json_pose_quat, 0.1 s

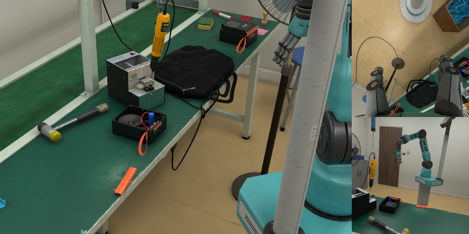R 415 -111 1076, 0 0 -100, 0 100 0, 106, tips 0 -64 122, 19 62 123, 0 62 123, -19 62 123. Camera -690 643 1657, 80 -28 -53, -31 -95 3
{"arm": {"position": [0.415, -0.111, 1.076], "rotation": [0.000, 0.000, 1.000, 0.000], "gripper": 0.106, "thumb": [0.000, -0.064, 0.122], "index": [0.019, 0.062, 0.123], "middle": [0.000, 0.062, 0.123], "ring": [-0.019, 0.062, 0.123]}}

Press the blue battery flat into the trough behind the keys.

{}
